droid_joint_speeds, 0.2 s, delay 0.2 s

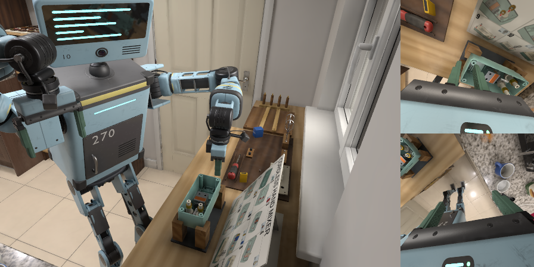R joints 11 138 34 111 143 -91 39, 328 -281 417, 0 0 -100, 0 -100 0, 110. L joints 117 35 -100 99 -81 85 95, 485 161 164, 0 1 -100, 53 -85 0, 28. Torso joints 482. Base. Camera 940 -471 760, -56 66 -50, 75 66 2

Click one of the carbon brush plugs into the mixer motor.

[0.00, -0.01, 0.00, 0.00, 0.00, 0.00, 0.00, 0.00, -0.11, 0.62, -0.05, 0.15, -0.18, -0.05, -0.73, 0.75, 0.000, 0.000, 0.000, 0.00]
